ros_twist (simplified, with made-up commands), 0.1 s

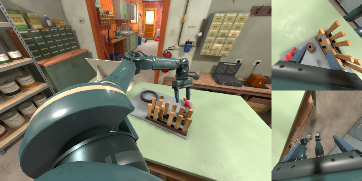R 379 -171 1079, 0 0 -100, 0 -100 0, 110. L 533 352 999, -7 -43 -90, -99 14 1, 69. Base. Head 63 35. Camera 70 78 1389, 37 72 -58, 89 -46 0

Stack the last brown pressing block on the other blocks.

right_twist: {linear: {x: 0.000, y: 0.000, z: 0.000}, angular: {x: 0.00, y: 0.00, z: 0.00}}
right_gripper: {position: 0.110}
left_twist: {linear: {x: 0.069, y: -0.063, z: -0.198}, angular: {x: -0.04, y: 0.00, z: -0.43}}
left_gripper: {position: 0.069}
cmd_vel: {linear: {x: 0.000, y: 0.000}, angular: {z: 0.00}}
head: {pan: 0.00, tilt: 0.00}
